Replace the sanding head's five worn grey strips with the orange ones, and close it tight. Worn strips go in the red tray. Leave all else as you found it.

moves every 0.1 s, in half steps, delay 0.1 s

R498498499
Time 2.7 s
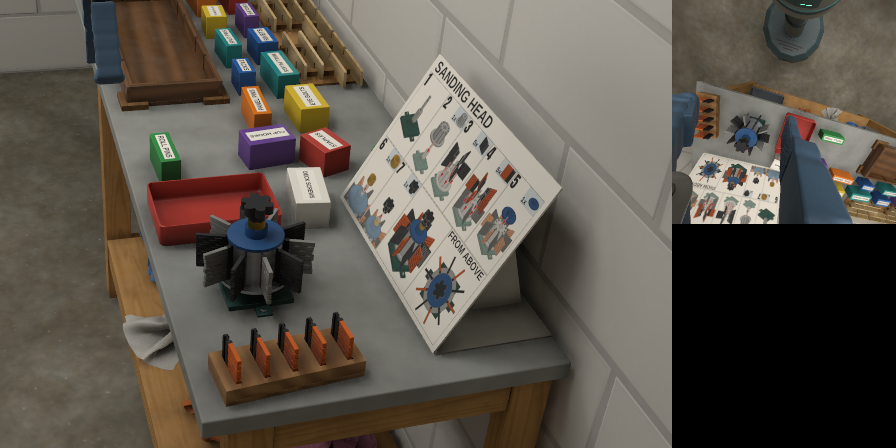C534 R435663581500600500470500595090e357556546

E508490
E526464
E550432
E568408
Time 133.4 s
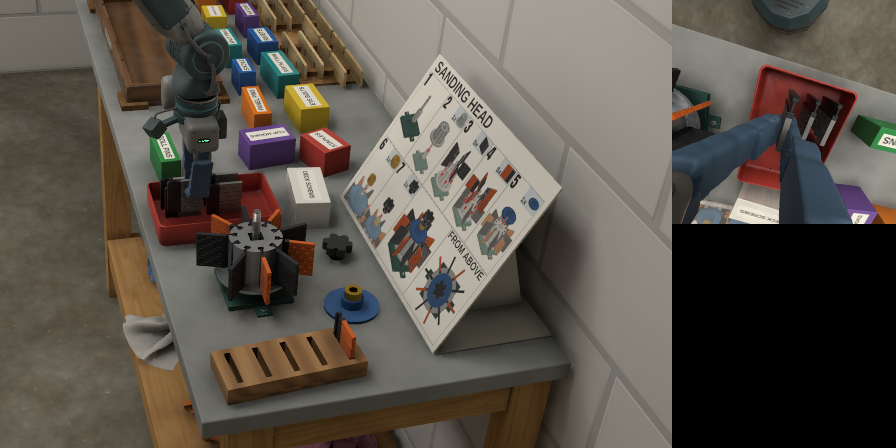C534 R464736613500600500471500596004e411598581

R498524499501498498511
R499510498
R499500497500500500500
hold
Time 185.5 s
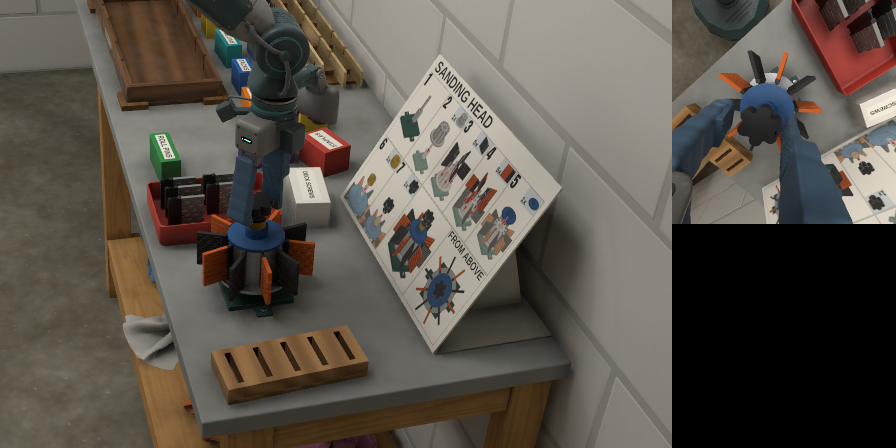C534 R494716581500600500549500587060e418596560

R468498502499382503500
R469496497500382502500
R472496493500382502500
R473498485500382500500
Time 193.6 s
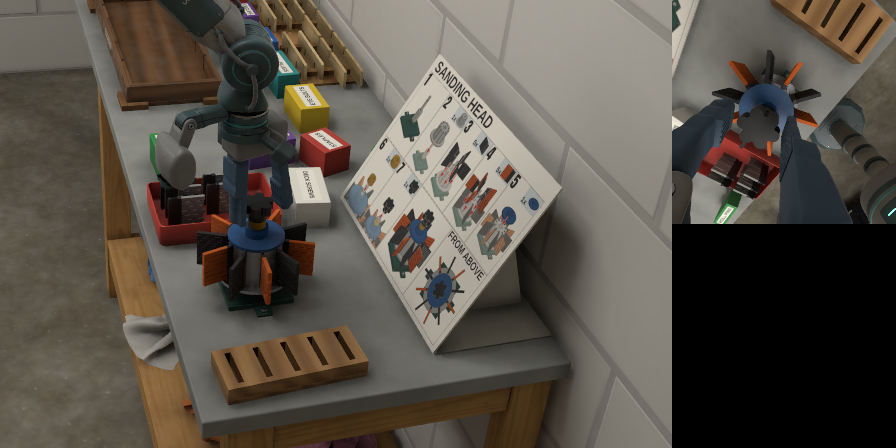C534 R485716571500600501424500435060e414589555

R510496501499458499460
R501498502499486498460
hold
R497498499500500500460
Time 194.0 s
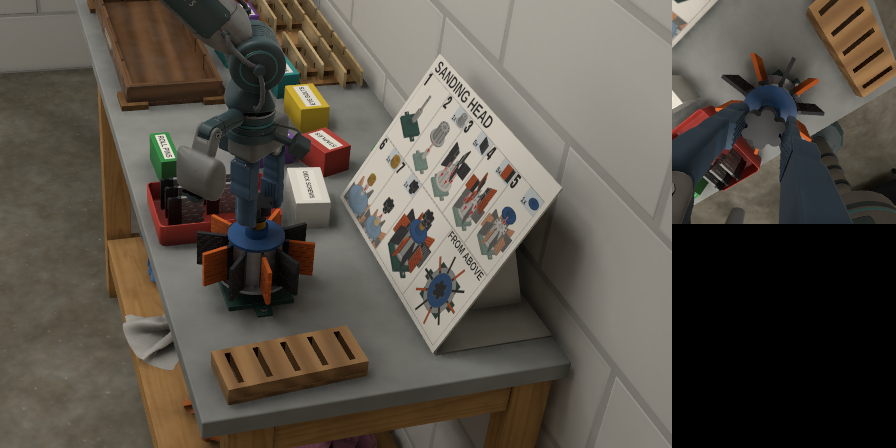C534 R488716571501600500443500418041e415590555

R495496496500500500490
R493496497500504500490
R491496501500526500490
R489498505500550500500
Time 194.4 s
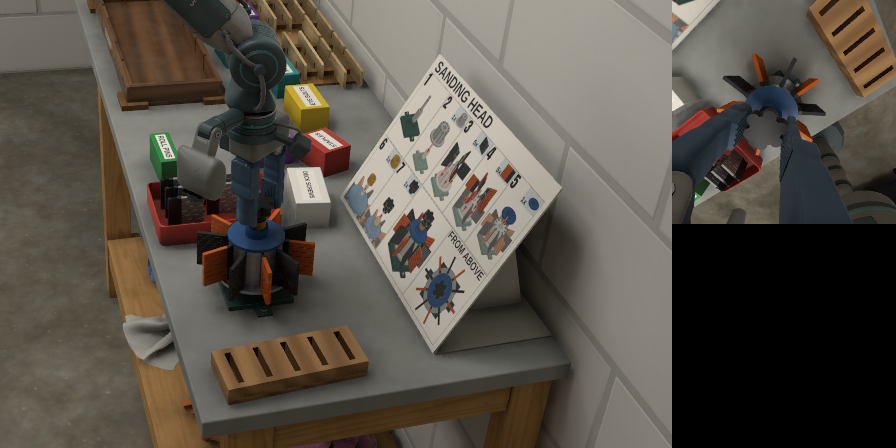C534 R488716571500600500441500419041e415590555

R487498510500578500500
R486498514500598500500
R490498517502606501500
R493498519502608501500
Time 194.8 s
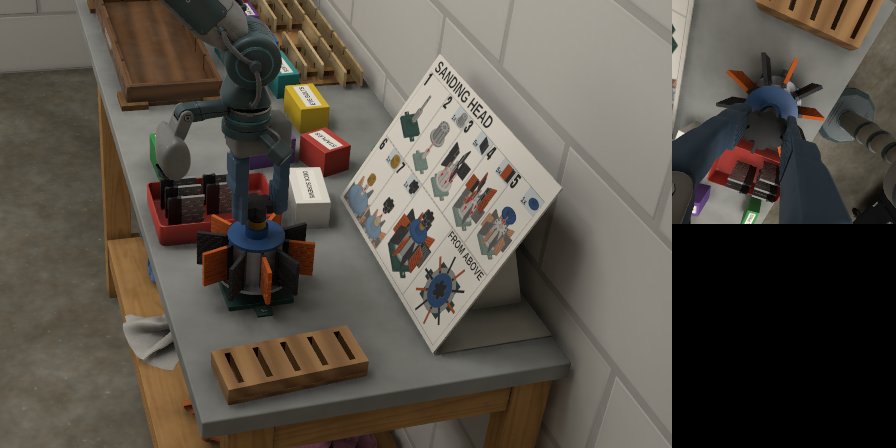C534 R486716573500600500406500466041e414589556

R497498520502608500500
R501498520502608500500
R507496517502608500500
R510496516502608499500
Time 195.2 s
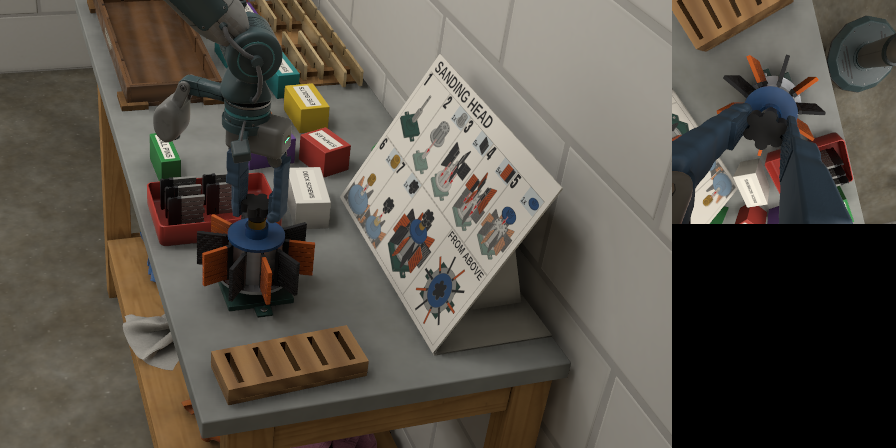C534 R486716577500600500410500543041e414590558

R513496513502608499500
R516496512501608499500
R520496507501606498500
R521496503501606498500
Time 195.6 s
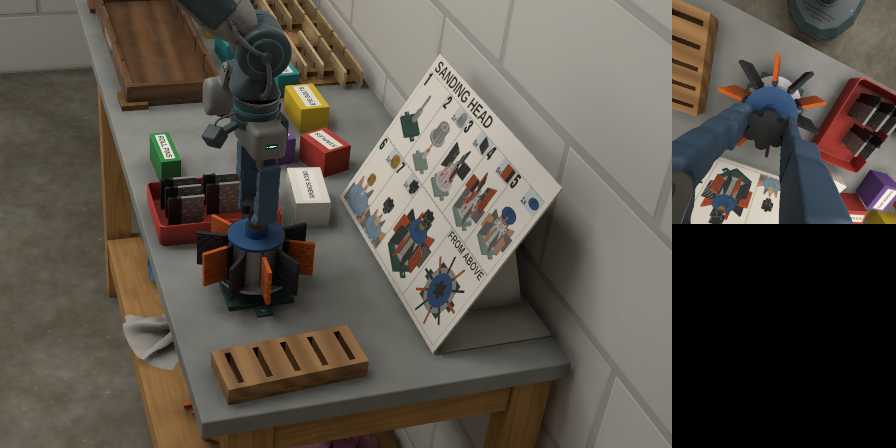C534 R488716580499600500467500594041e415592559

R521496499500608498500
R520496495500608498500
R519496491500608498500
R517496488499604498500
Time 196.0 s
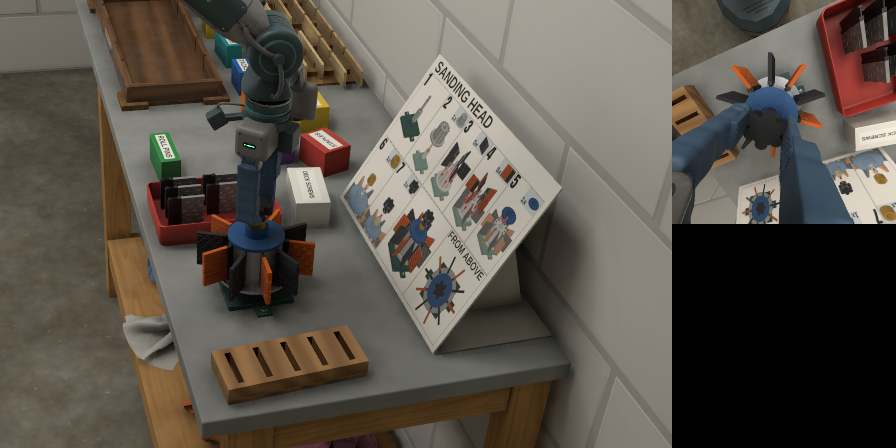C534 R492717580499600500544500590041e417595559

R513496487499588498500
R511496488499568499500
R506496489498550499500
R505496489498540499500
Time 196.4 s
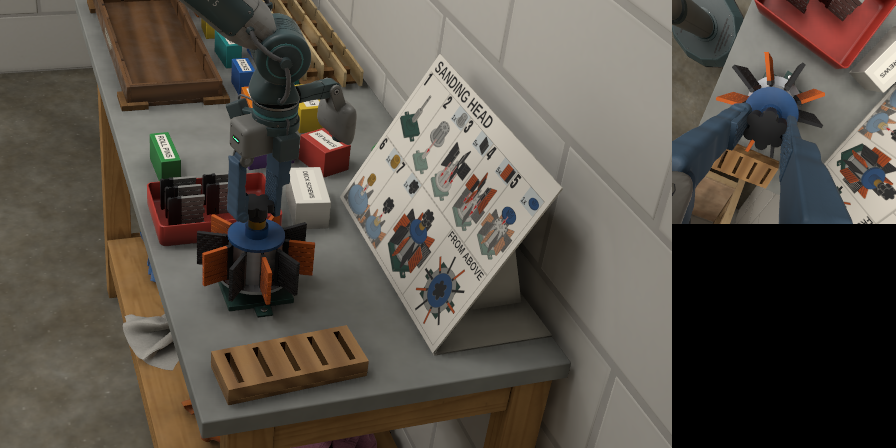C534 R495717578499600501587500550041e419596558

R504496488498546499500
R504496486498556499500
R503496484499560497500
R502496484499560498500
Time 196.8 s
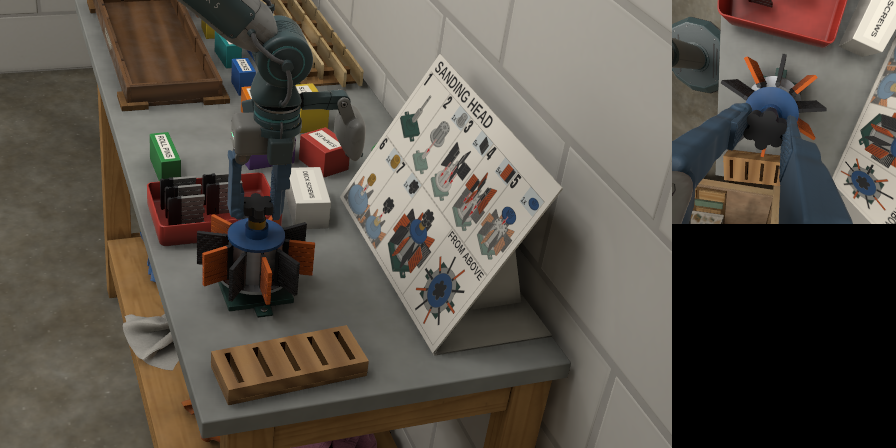C534 R495717577499600501599501517041e419596557

R502496486498554498500
R500496488498542498500
R499496490498526498500
hold
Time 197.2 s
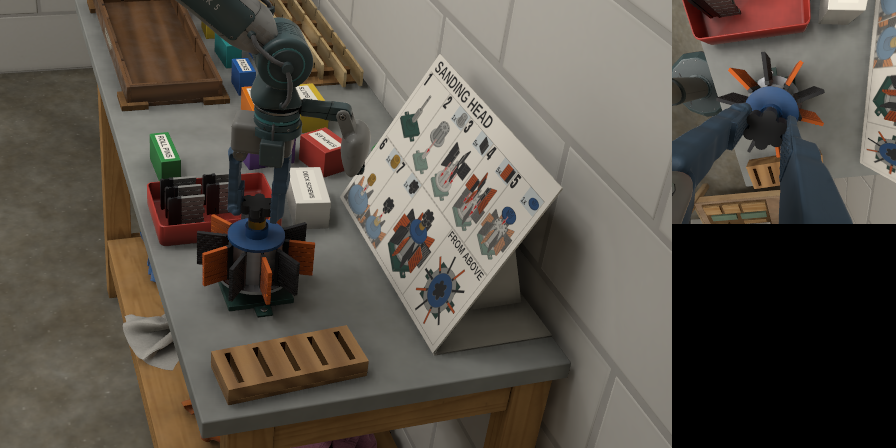C534 R495717575499600501599501487041e419596557

hold
R499496494500506498500
R499496494500502498519
hold
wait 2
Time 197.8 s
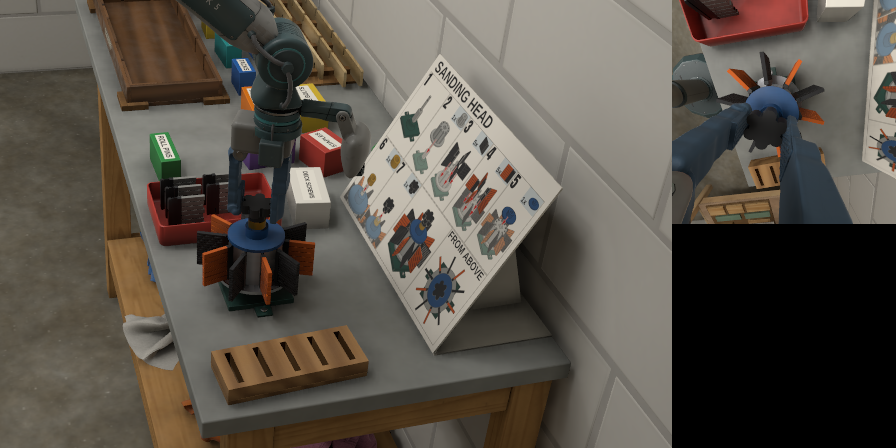C534 R496717575499600500599501486043e419596556

hold
hold
R498496500500500500530
R500480500
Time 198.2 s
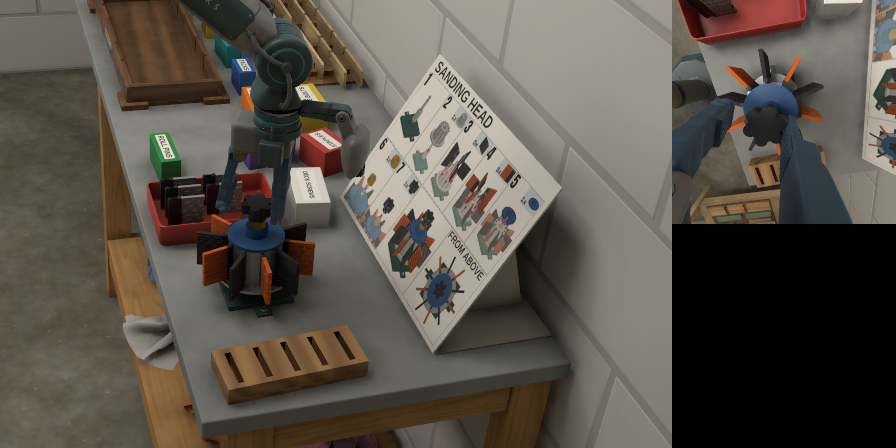C534 R496716574500600500599500485060e419596556

R504462499
R502436500
R500418498
R498406498
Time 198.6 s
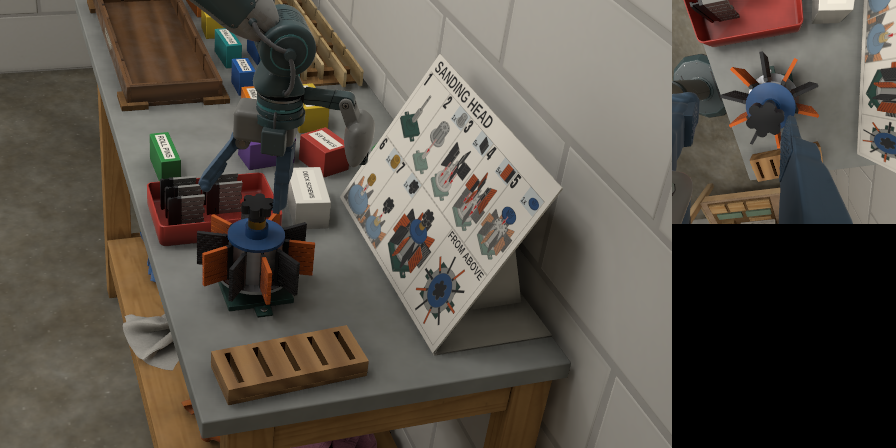C534 R497710574500600500599500485090e417593556

R498412498
R498428500
R498450500
R498472500
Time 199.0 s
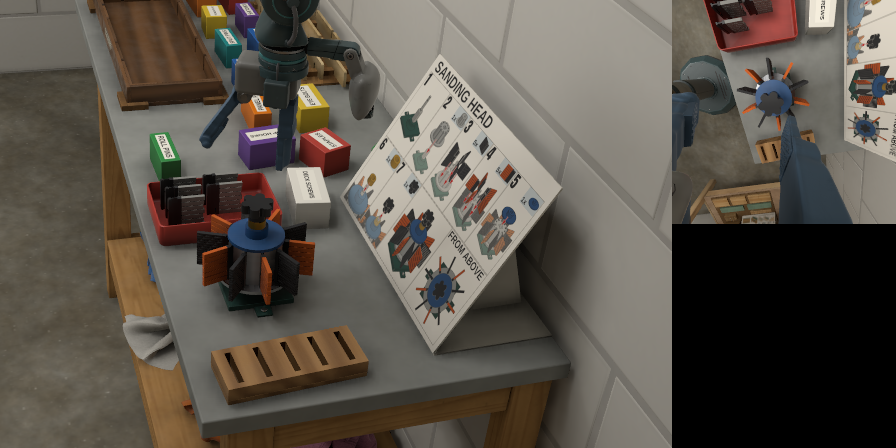C534 R497692574500600500599500485090e412586554

hold
hold
hold
hold
